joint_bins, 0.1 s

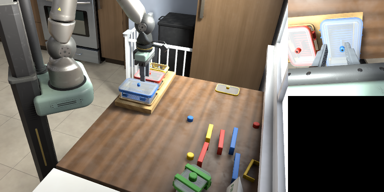R joints -6 10 -35 134 9 37 7, 346 -155 129, 1 -1 -100, -68 -73 0, 38. Torso joints 496. Base. Camera -36 -1087 686, 31 78 -55, 93 -37 1

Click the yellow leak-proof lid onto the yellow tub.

127 139 129 112 135 133 124 87 128 128 128 128
